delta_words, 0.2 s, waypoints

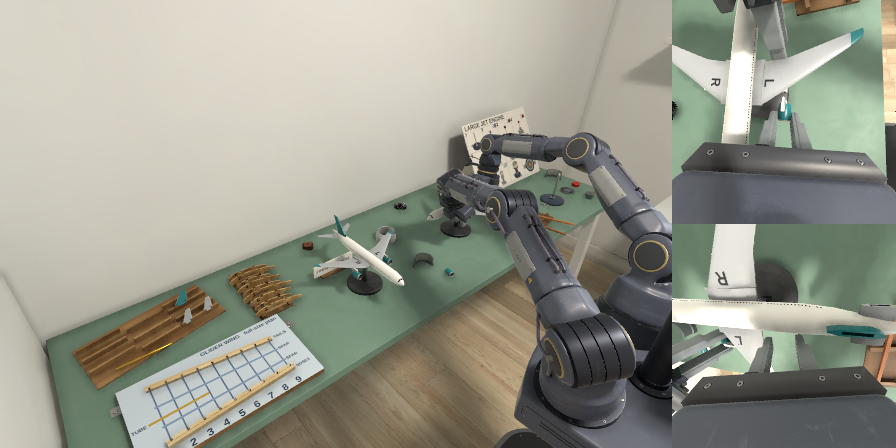R 489 755 1293, -13 97 -21, 74 24 63, 32. L 408 760 1219, 34 85 41, 57 16 -81, 18. Base. Camera 848, -1 53 85, 100 1 0

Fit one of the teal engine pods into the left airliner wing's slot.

R up 1 L right 0 close 6 B500500500
